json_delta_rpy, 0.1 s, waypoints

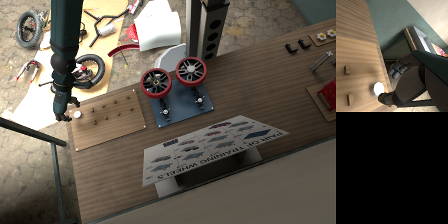R 657 385 67, 6 -7 -100, 78 63 0, 45, tips 15 17 124, 24 77 126, 7 77 126. Base. Camera 328 808 825, -5 -35 -94, -94 33 -7

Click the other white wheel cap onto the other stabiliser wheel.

{"arm": {"position": {"x": 0.9, "y": -3.1, "z": -42.7}, "rotation": {"roll": 0.2, "pitch": 0.1, "yaw": 0.2}, "grip": 0.48, "thumb": {"thumb_x": 0.1, "thumb_y": -0.2, "thumb_z": 0.0}, "index": {"index_x": 0.0, "index_y": 0.5, "index_z": -0.1}}}
